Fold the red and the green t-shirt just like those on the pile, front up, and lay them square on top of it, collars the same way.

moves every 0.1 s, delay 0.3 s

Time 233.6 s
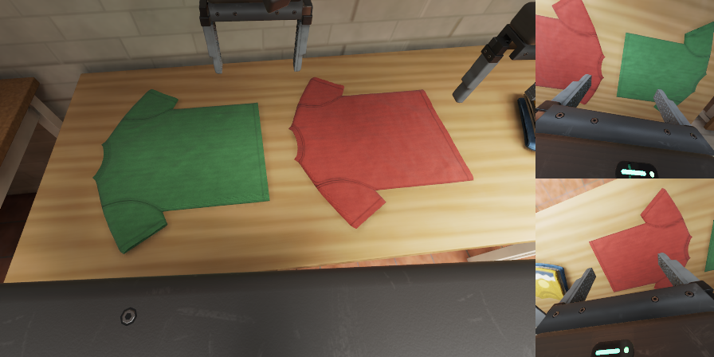C561 R593573331500600500400500494110e629487283 L497566337500600500400500494110e452471290 E498561

hold
E490496
E466488
E432475
E399463
E375454
E367451
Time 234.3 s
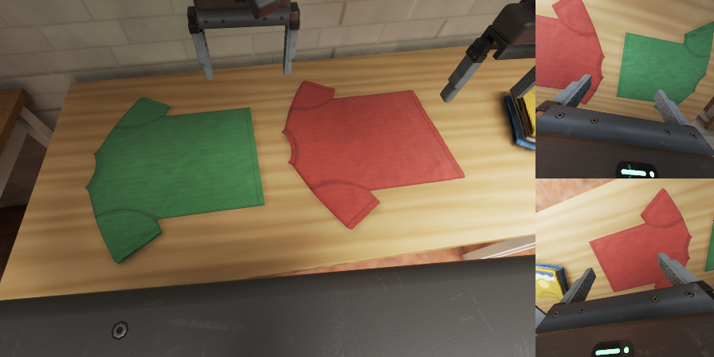C559 R582574340500600500401500483110e624488295 L486566335500600500401500483110e446472284 E491559

E375454
E399463
E435476
hold
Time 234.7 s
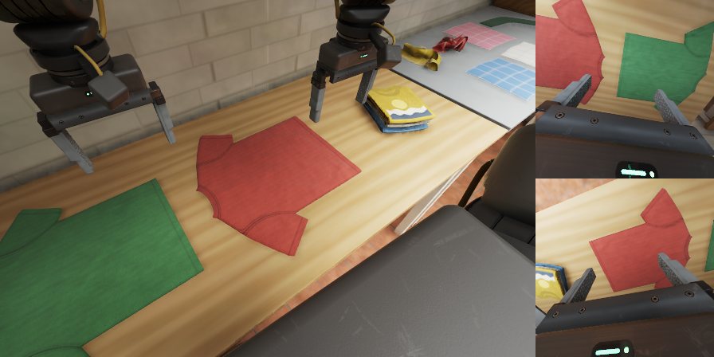C548 R519577362500600500423500436110e577491345 L438569311500600500423500436110e429475246 E461548

hold
hold
hold
hold
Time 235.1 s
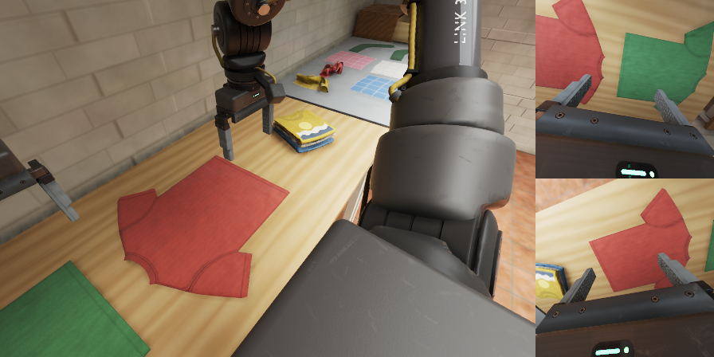C543 R490579362500600500439500421110e551493357 L423571294500600500439500421110e428477229 E449543

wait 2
R501500500
R502499502
R505499504500501501500
R509499507500502502500
R512499509500502502500e517502498
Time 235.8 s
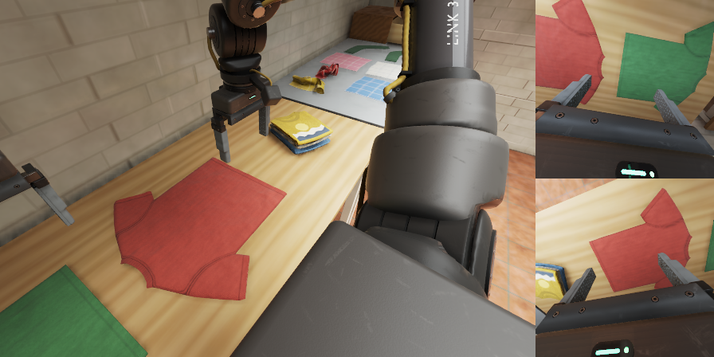C543 R489579362500600500439500421110e550493358 L422571293500600500439500420110e428477229 E448543

R515499511500503503500e520502496
R518499512500503503500e524504496
R520500513500503504500e529508498
R522502514500503505500e531511498
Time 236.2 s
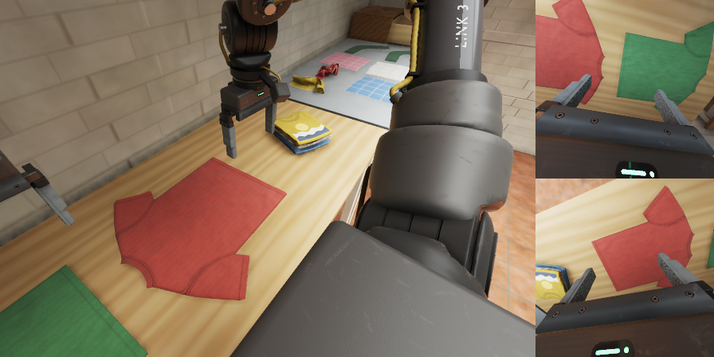C543 R494578365497600500437498422110e557494357 L422571293500600500439500420110e428477228 E448543

R524505514499503505500e534514498
R525508512498503506500e535517497
R525510511498503506500e536521497
R524514509498502507500e536525497
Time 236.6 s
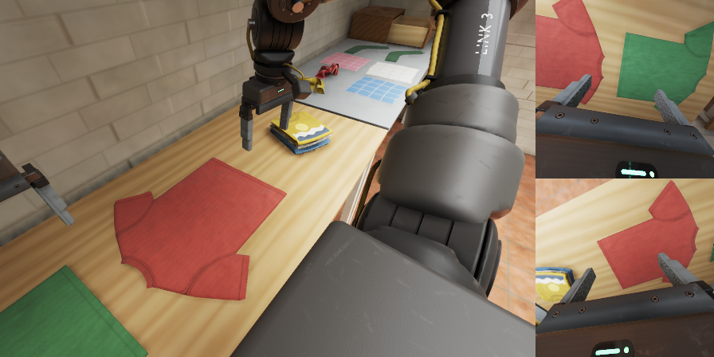C543 R502579371490600499434493425110e569498357 L422571293500600500439500420110e428477229 E448543

R522518506497501507500e535530499
R519522503496500508500e533534500
R514526501495498509500e529538501
R508530497494496509500e525543503
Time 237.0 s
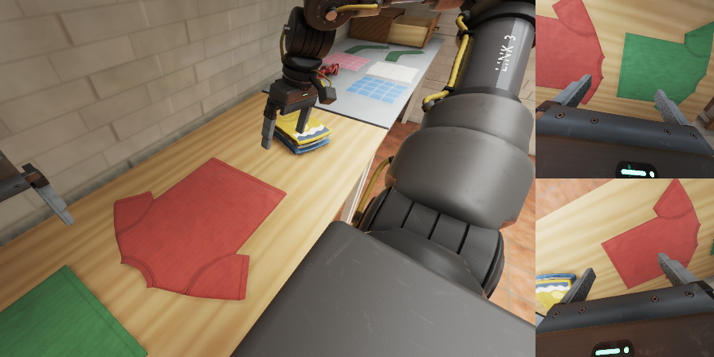C543 R512585375480598496433483428110e584509356 L422571293500600500439500420110e428477229 E448543

R501532494494495509500e519546506
R495533490495493509500e512548508
R488534486495490509500e507548510
R481533483495488509500e500547512
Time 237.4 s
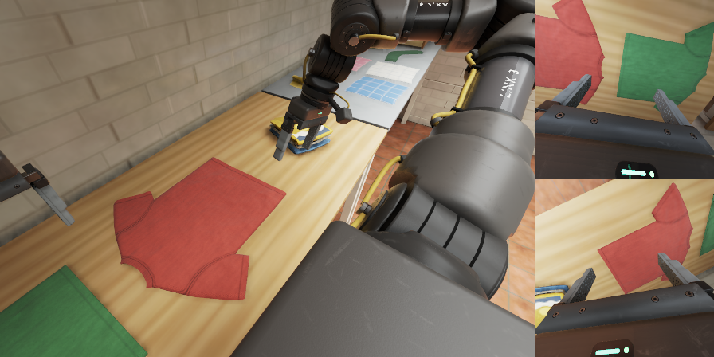C543 R515596374469594487439469427110e594525357 L422571293500600500439500420110e428477228 E448543

R474531480496486509500e492547515
R467530477497484509500e484545517
R463526475498482509500e478542518
R462524472499480508500e471538519
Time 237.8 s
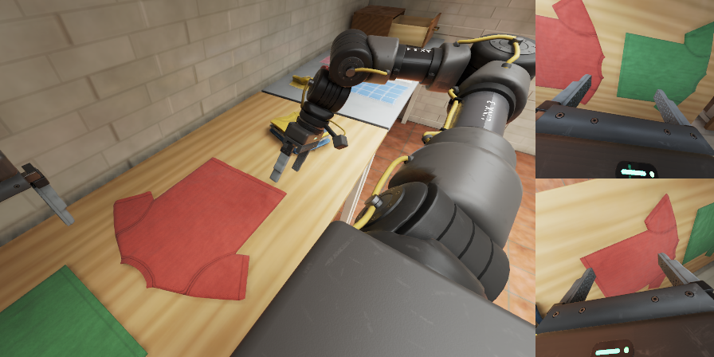C543 R509609368460588475456457421110e594544362 L422571293500600500439500420110e428477228 E448543

R460518472501478508500e465529520
R459514471502477507500e460518520
R461511472504477506500e457513519
R464509473506477505500e454507518
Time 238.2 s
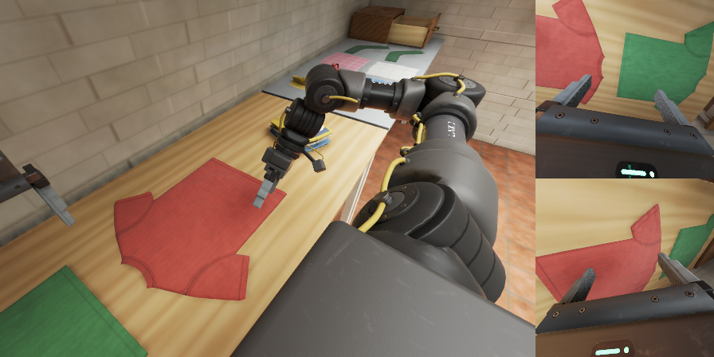C543 R494620357459583462485452413110e583560369 L422571293500600500439500420110e428477229 E448543

R468507475507476504500e451500517
R472505478509476503500e451493515
R476503482510476502500e451486513
R479501487511477501500e455481508
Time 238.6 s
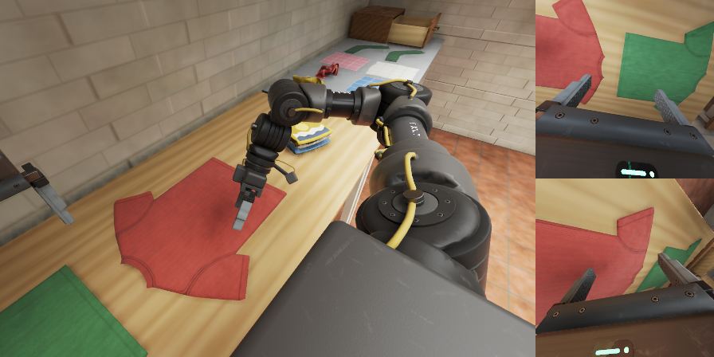C543 R479623346466583455518458411110e564563376 L422571293500600500439500420110e428477229 E448543

R483500492512478500500e455476507
R487499496513480499500e459473505
R490497500514481499500e464469502
R492497504514482499500e467467499
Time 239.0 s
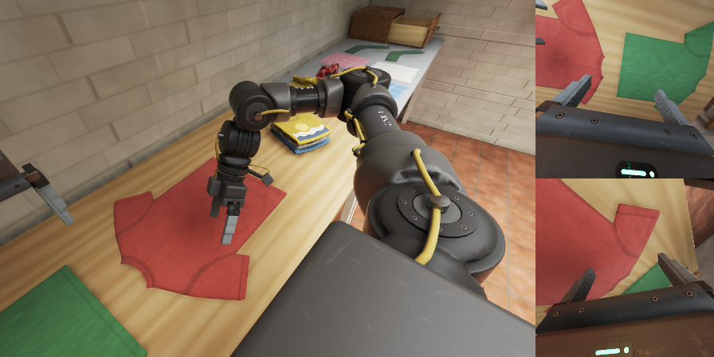C543 R471624340479589459547472416110e545556380 L422571293500600500439500420110e428477228 E448543

R495495508514484498500e471467497
R497494511513485497500e473467495
R498493513513487497500e475470493
R499492514512489497500e480470492
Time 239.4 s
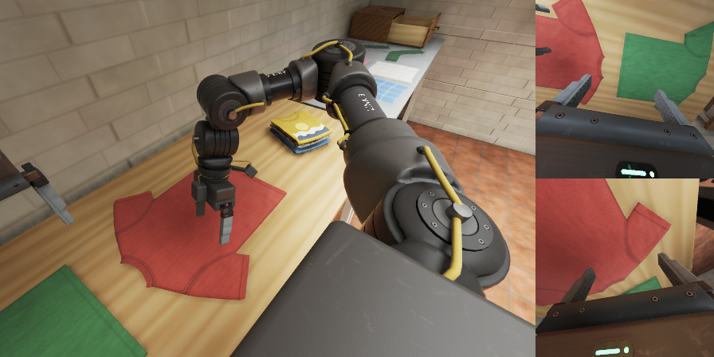C543 R467623341489595472566486426110e532543380 L422571293500600500439500420110e428477228 E448543

R500492515511491497500e484472492
R501492514510492497500e486475492
R501492513509493498500e490479493
R501493511507494498500e491482493
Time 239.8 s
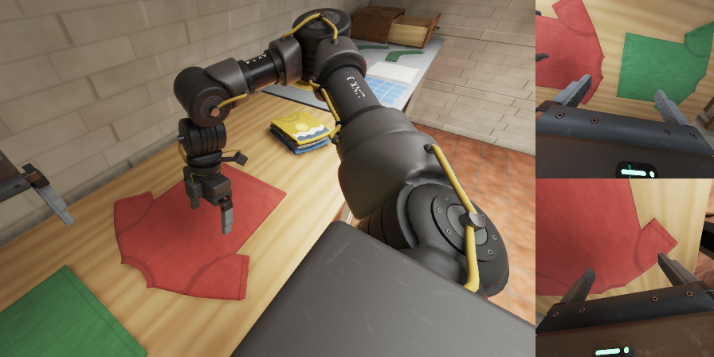C543 R467620347496599487577495437110e523531377 L422571293500600500439500420110e428477229 E448543

R501494509506496498500e493486494
R501495507504497499500e496491496
R501497504503499499500e498494498
Re498497499
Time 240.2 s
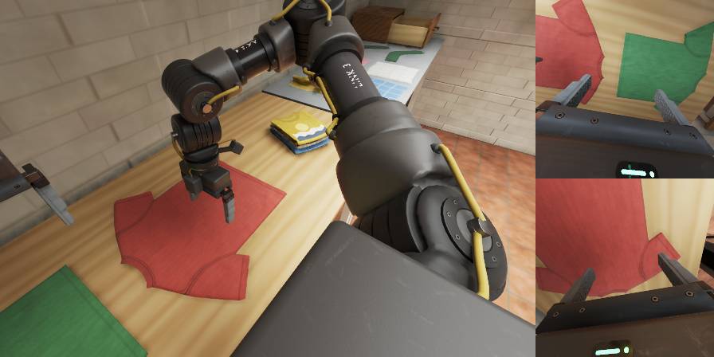C543 R467617352499600498582499443110e520524374 L422571293500600500439500420110e428477229 E448543

R500500500
hold
hold
hold
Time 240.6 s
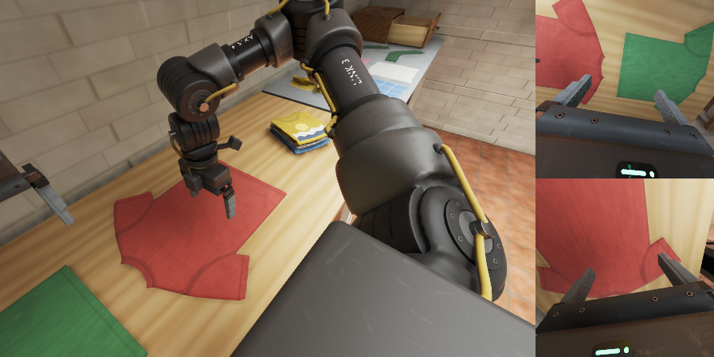C543 R467617353500600500583500444110e519523373 L422571293500600500439500420110e428477229 E448543

B500500499
B500500494
B500500485
B500500476
B500500468
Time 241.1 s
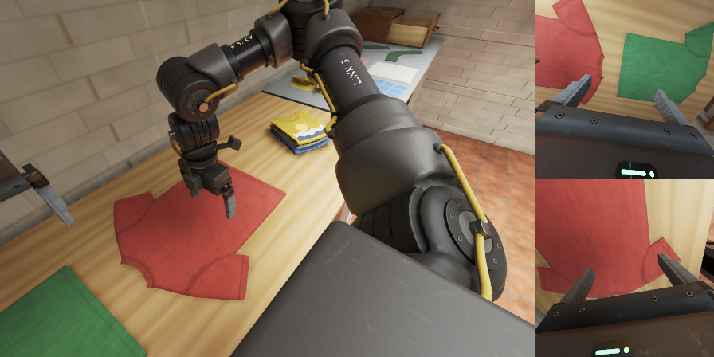C543 R467617353500600500583500444110e519523373 L422571293500600500439500420110e428477229 E448543

R502500501 B500500460
B500500452
R501500500 L501500500 B500500446
B500500440
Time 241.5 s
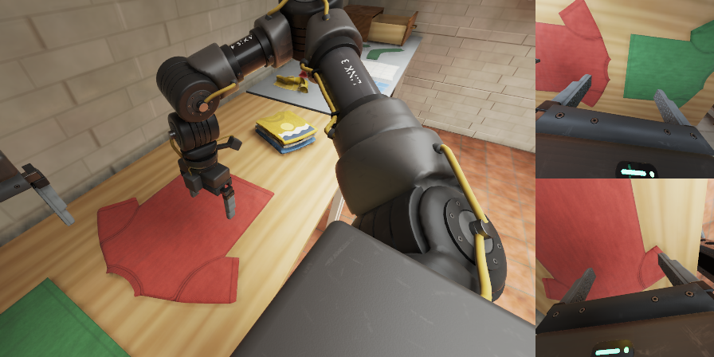C543 R467617353500600500583500444110e519523373 L422571293500600500439500420110e428477229 E448543

R501500500 B500500434
L501499501 B500500429
B500500425
B500500421
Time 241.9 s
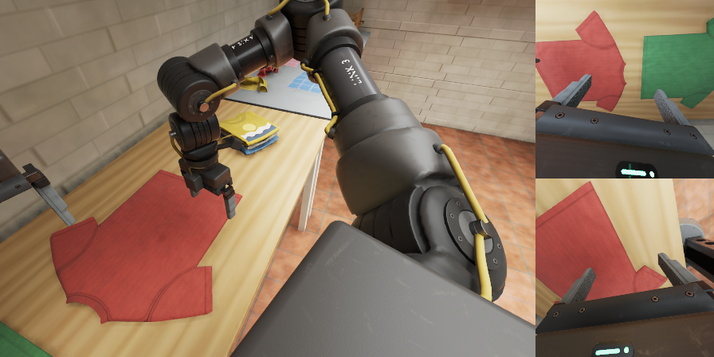C543 R467617353500600500583500444110e519523373 L423571293500600500439500420110e428477229 E448543

B500500416
B500500415
B500500413
B500500413
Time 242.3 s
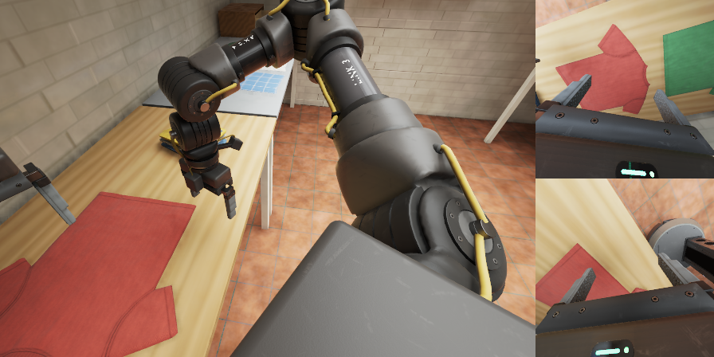C543 R468617353500600500583500444110e519523373 L423571294500600500439500420110e428477229 E448543

B500500412
B500500413
B500500417
L500500499 B500500418
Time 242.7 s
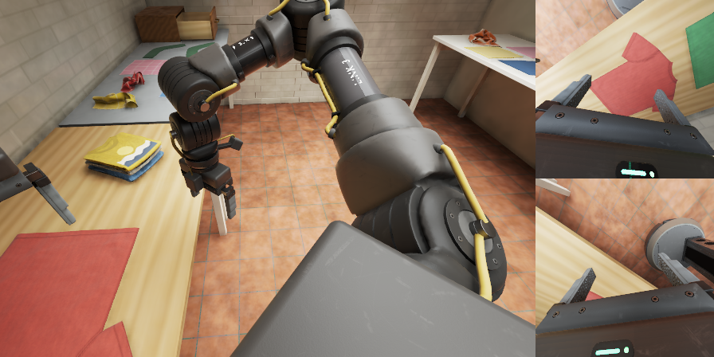C543 R468617353500600500583500444110e520523373 L423571294500600500439500420110e428477229 E448543

B500500421
B500500426
B500500432
B500500437
